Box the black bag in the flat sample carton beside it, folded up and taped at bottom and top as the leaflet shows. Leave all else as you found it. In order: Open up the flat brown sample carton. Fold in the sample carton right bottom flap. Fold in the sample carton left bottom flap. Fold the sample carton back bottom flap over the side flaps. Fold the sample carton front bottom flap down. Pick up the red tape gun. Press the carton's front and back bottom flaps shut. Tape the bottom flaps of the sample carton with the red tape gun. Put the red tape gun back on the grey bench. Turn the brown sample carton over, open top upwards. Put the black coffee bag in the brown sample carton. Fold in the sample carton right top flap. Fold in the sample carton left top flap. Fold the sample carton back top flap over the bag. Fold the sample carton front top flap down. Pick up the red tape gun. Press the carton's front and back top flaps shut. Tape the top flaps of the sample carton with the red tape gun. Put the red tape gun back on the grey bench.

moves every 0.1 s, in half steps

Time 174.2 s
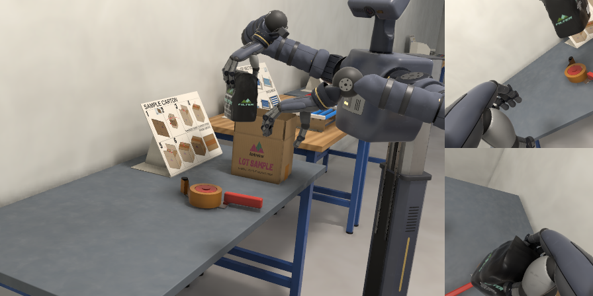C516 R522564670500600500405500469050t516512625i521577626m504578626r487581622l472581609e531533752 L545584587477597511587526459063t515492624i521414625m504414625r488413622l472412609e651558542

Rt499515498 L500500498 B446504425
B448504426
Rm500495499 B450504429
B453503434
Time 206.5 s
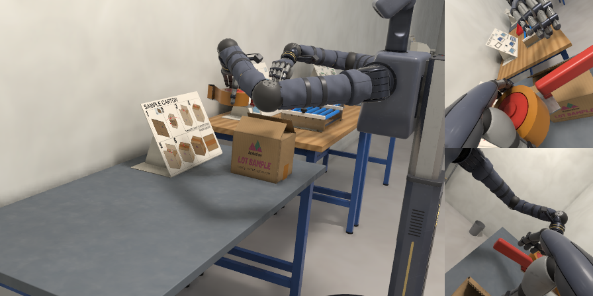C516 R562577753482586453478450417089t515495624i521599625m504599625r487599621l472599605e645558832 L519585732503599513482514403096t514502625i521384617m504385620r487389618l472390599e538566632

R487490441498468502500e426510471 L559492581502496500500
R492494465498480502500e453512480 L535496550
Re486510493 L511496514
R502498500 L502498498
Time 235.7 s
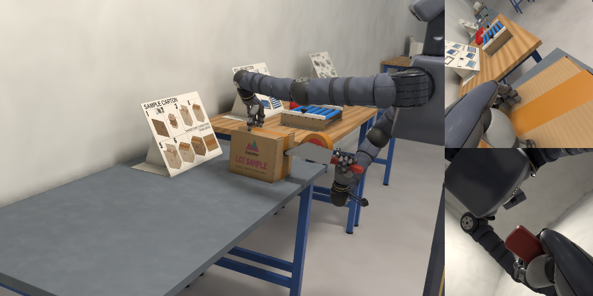C516 R618632701458449425542416534000t514548619i520536576m505535576r491529573l470560590e665625771 L540620765500600501450501414071t515496624i521411625m505409625r487410622l472409608e572570683

hold
hold
R500474500499500494500
R507452496493500487500 Lm500501500
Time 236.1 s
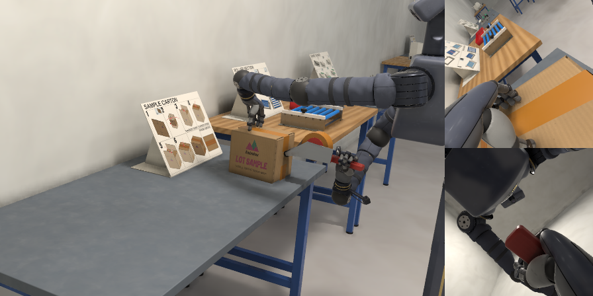C516 R618628701456449426538415536000t514548619i520536576m505535576r491529572l470560590e666625773 L540620765500600501450501414071t515496624i521411625m505410625r487410622l472409608e572570683

R513444495490498484500
R515444493490500484500
R513434493489500480500 Lm500501501
R509424494487500476500e525490531
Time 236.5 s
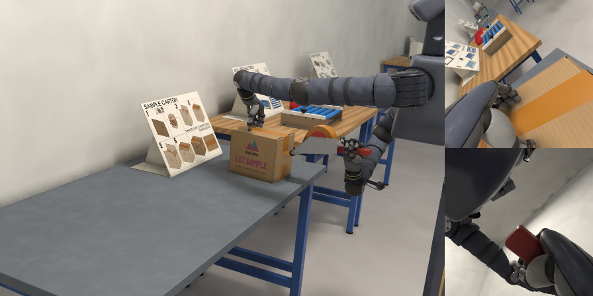C516 R621614699448450431523414545000t514548619i520536576m505535576r491529572l470560590e673624779 L540620765500600501449501414071t515496624i521411625m504410625r487410622l472409608e572570683

R509420494487500476500e522490528 Lm500502501
R509420496489500478500e524492524
R510420500490500482500e522490524
R510422506493500487500
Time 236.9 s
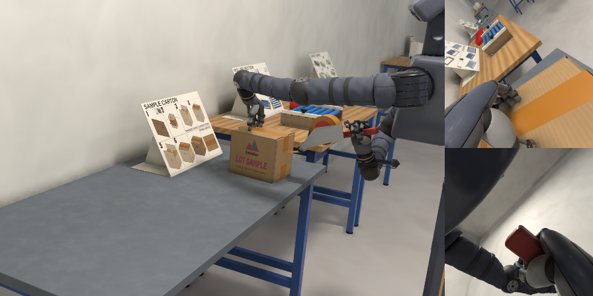C516 R623597699439453436509416554000t514548619i520536576m505535576r491529572l470560590e679622785 L540620765500600501449501414071t515496624i521411625m504410625r487410622l472409608e572570683

R508422509496500491500
R508424509496500493500
R509430512497500495500e507486521
R509434521e504480526
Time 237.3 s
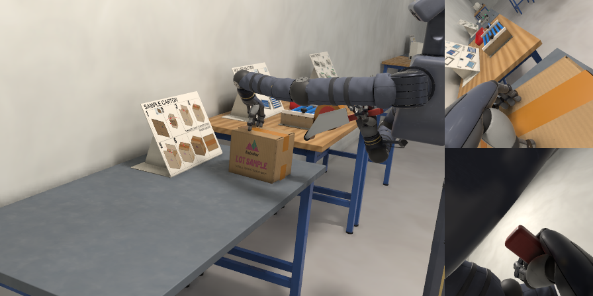C516 R625581702436454438503418557000t514548619i520536576m505535576r491529572l470560590e682620789 L540620765500600501449501414071t515496624i521411625m504410625r487410622l472409608e572570683

R507434523500500498500e506478525
R505440522
R503464512 Lt499499501
R501486504
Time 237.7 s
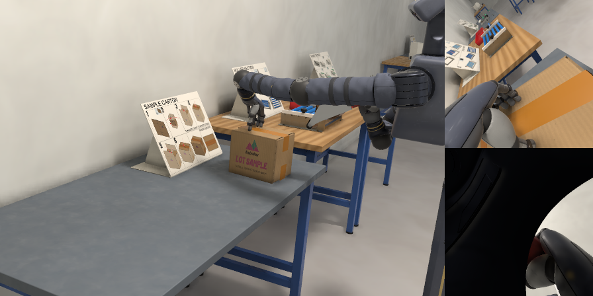C516 R626571705436455439502419558000t514548619i520536576m505535576r491529572l470560590e684616794 L540620765500600501450501414070t515496625i521411625m504410625r487410622l472409608e572570683

hold
Lt500500499
hold
Lm500502500
R498502498
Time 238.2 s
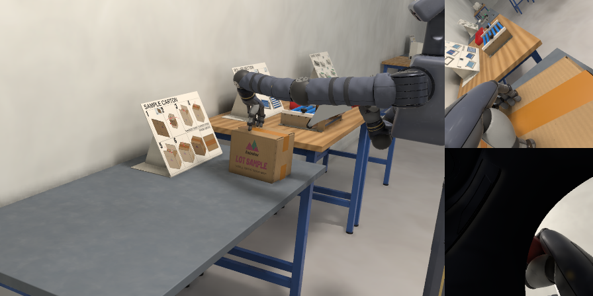C516 R626571705436454439502419558000t514548619i520536576m505535576r491529572l470560590e684616794 L540620765500600501449501414070t515495624i521411625m504410625r487410622l472409608e572570683

R498502498505500503500
R498502498
Lt500500501
hold
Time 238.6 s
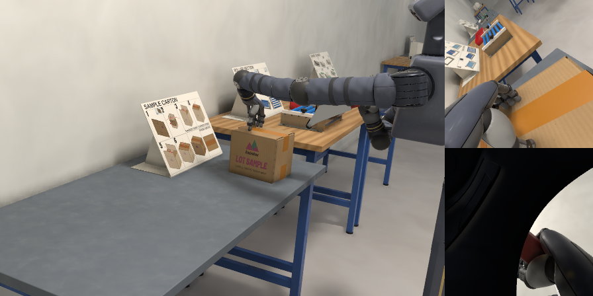C516 R626571705436454438502418558000t514548619i520536576m505535576r491529572l470560590e684616794 L540620765500600501449501414070t515496624i521411625m504411625r487410622l472409608e572570683

hold
R485506507518496500500 L493484487t500509500i500492500m500493501r500492500l500493497
R470512515532490497500 L489458478t500519497i500484499m500482500r500487500l500491496
R467514517536486496500 L487442476t500523494i500478494m500475495r500479497l500485492
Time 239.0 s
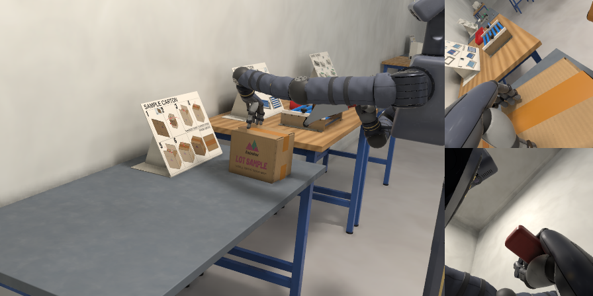C516 R622573707438463431499413549000t514548619i520536576m505535576r491529572l470560590e684611799 L539616763500600500450500414085t515503624i521402626m504404626r487403622l472403606e570568681

R468514515538486496500 L488440472t500521491i500479490m500478491r500480493l499479486
R470514515538488496500 L488440466t500516492i500484490
R470514515538488496500e494432540 L490440463t498509495i500489493m500491495r500490494
R468516515538488496500e491432535 L489442459t500504497i500496496r500493496
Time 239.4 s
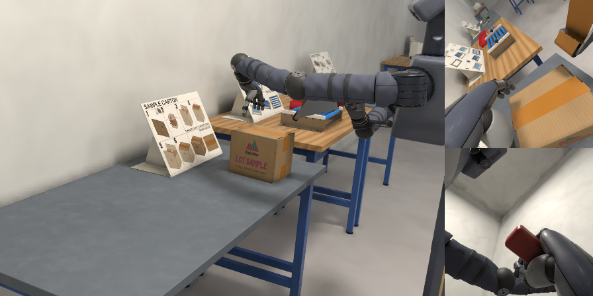C516 R616578709444485418491403524000t514548619i520536576m505535576r491529572l470560590e683597809 L536603756500600500450500414096t515526615i521380616m504382618r487383615l472384594e566563673

R467516515536488498500e488436529 L486442456m500497499l500498498
R468514513536486498500e485436524 L486440456i500501500
R470514513538486496500e482432520 L488442455
R470514513538488496500e479432517 L488442455
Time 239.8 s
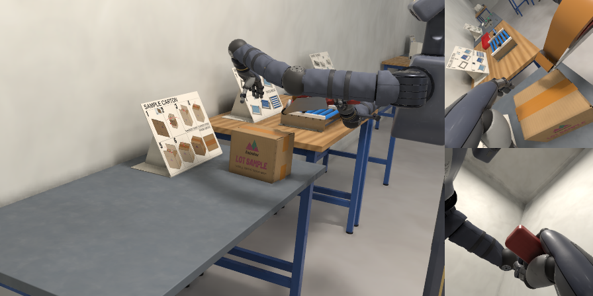C516 R609583712454510412486401497000t514548619i520536576m505535576r491529573l470560590e680583815 L533590747500600500450500414096t515527614i521380615m504379617r487379612l472383593e563558665

R468514513538488498500 L488442455
R468512513538488498500 L488440455
R468512513538488496500 L488442455e494466475
R468514511536486496500 L488442455
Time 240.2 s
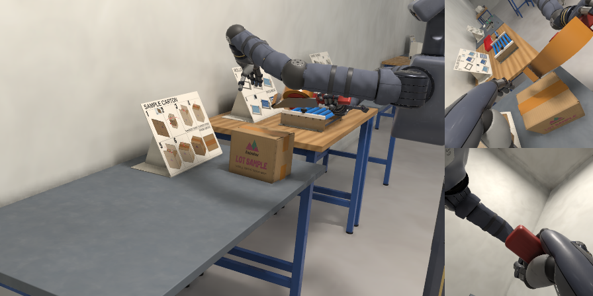C516 R602587715463535414483406469000t514548619i520536576m505535576r491529573l470560590e674568817 L530577737500600500450500414096t515527614i521380615m504379617r487379612l472383593e561552659

R469514509536486498500 L491442457
R470512511538488498500 L496450462500496500500
R468512511538488498500 L508462472502492500500
R468514511536486498500 L528480486506486499500
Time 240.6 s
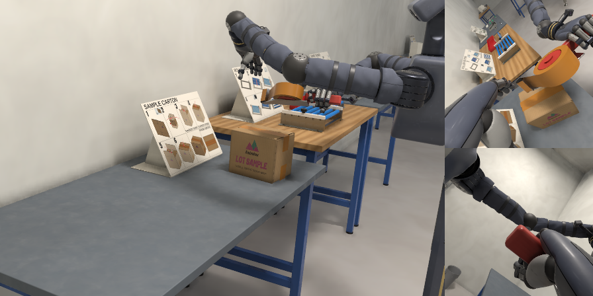C516 R595592718473558423484419444000t514548619i520536575m505535576r491529573l470560590e665553814 L529566729500600501452501412096t515527614i521380615m504379617r487379612l472383593e560548653

R469514509536486498500 L545496498507478496500
R469514509538488498500 L552504505507476496500
R469514509538488498500 L557504506507476496500
R469514509536486498500e450436449 L557504506507476496500e503514446
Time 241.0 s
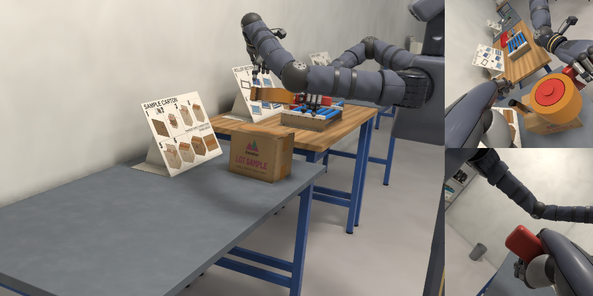C516 R588596721484578439488437423000t514548619i520536575m505535576r491529573l470560590e654538807 L540566729501600507468507405096t515527614i521380615m504379617r487379612l472383593e559553640

R471512508534488499500e454444447 L554504505510476498500
R482506504522494499500e472466465 L554506505510476498500
R494500501509498502500e491488488 L552504505507478496500
L534500505503486497500
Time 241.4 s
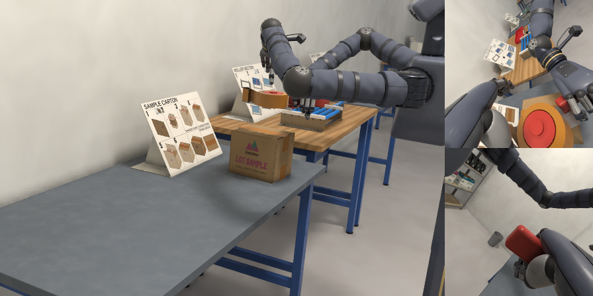C516 R584599722490587451491451413000t514548619i520536575m505535576r491529573l470560590e648530799 L552567731501599513486513402096t515527614i521380615m504379617r487379612l472383593e559555631

hold
R500496502499500504500
hold
hold
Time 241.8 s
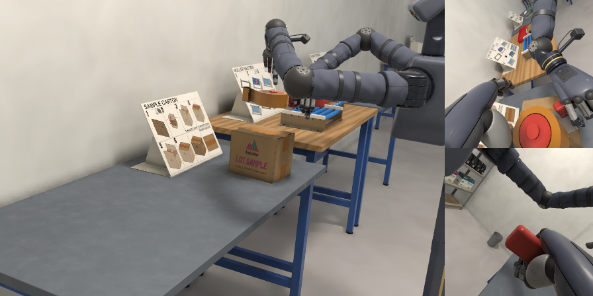C516 R584599723489586451492450414000t514548619i520536575m505535576r491529573l470560590e648530799 L553567731501599514488514402096t515527614i521380615m504379617r487379612l472383593e559555630

hold
hold
R504496501499500504500 L504500501
R504496499 L504500501
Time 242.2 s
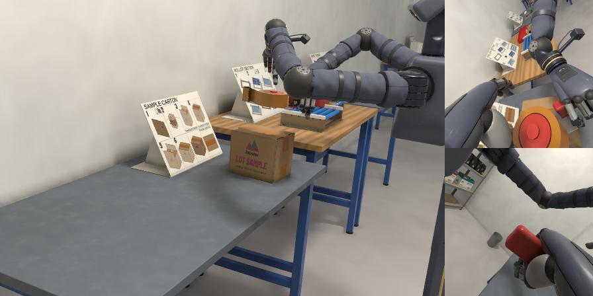C516 R585599722489586450492449414000t514548619i520536575m505535576r491529573l470560590e648530800 L553567731501599514488514402096t515527614i521380615m504379617r487379612l472383593e560555630

hold
L502498500
R502498500
hold
R503496503503508503500 L502504500
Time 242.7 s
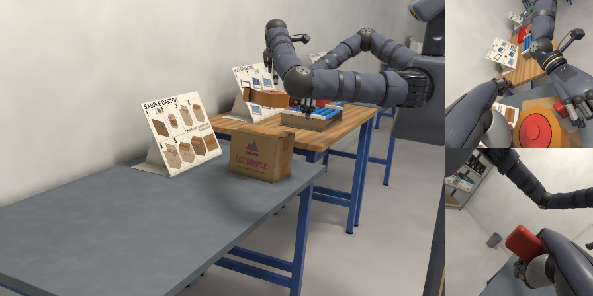C516 R585599722489586450492449414000t514548619i520536575m505535576r491529573l470560590e648530800 L553567731501599514488514402096t515527614i521380615m504379617r487379612l472383593e559555630

R502494508502520502500 L502514500
R502494508502522500500 L502526500
L502536500
L500542500
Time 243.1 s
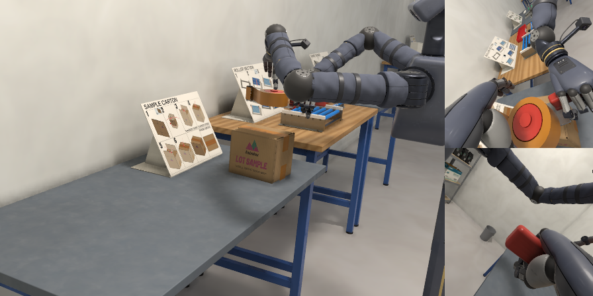C516 R585598724485587453480450415000t514548619i520536575m505535576r491529573l470560590e652529802 L554572731501599513488514402096t515527614i521380615m504379617r487379612l472383593e560558629

L498546498
L500546500
L502544500
L504532499
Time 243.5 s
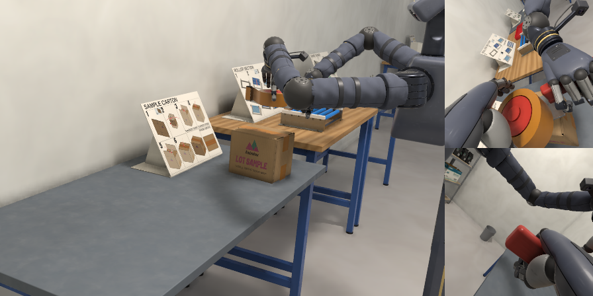C516 R585598724485587453481450415000t514548619i520536575m505535576r491529573l470560590e652529802 L553582731501599514488514402096t515527614i521380615m504379617r487379612l472383593e560563627

hold
L500502500
hold
hold
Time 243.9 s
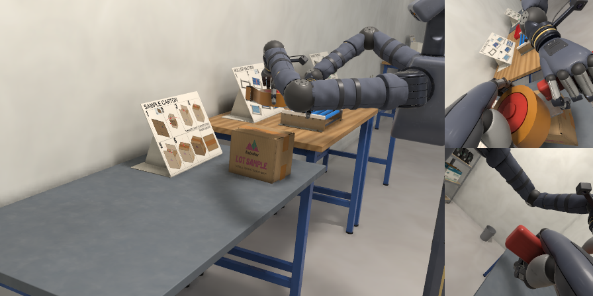C516 R585598724485587453481450415000t514548619i520536575m505535576r491529573l470560590e652529802 L553584731501599514488514402096t515527614i521380615m504379617r487379612l472383593e560564627

hold
Lt500497502i500504503m500505503r500504503l500505504
Lt500495504i500505504m500506504r500505504
Lt500495503i500505504m500506504r500505504l500505504
Li500502501m500505503r500506503l499507505
